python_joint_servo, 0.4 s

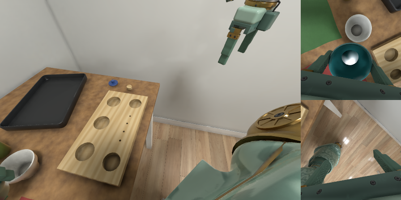R joints 39 142 -28 118 162 -92 25, 312 -477 266, 0 0 -100, 0 -100 0, 110. L joints 115 56 -91 134 126 -109 112, 423 207 142, 17 0 -99, -1 -100 0, 91. Torso joints 216. Base. Head -38 47. Camera 184 -50 448, 53 -42 -73, -62 -79 0
right.servo_j([0.683, 2.481, -0.485, 2.052, 2.832, -1.605, 0.433])
right.gripper.move(0.110)
left.servo_j([2.015, 0.978, -1.585, 2.340, 2.204, -1.899, 1.963])
left.gripper.move(0.091)
torso.move(0.216)
base.move(0.000, 0.000, 0.000)
head.move(-0.665, 0.824)

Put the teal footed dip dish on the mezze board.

right.servo_j([0.682, 2.482, -0.484, 2.053, 2.832, -1.605, 0.435])
left.servo_j([2.015, 0.980, -1.584, 2.341, 2.204, -1.898, 1.963])
left.gripper.move(0.086)
base.move(0.000, 0.000, -0.137)
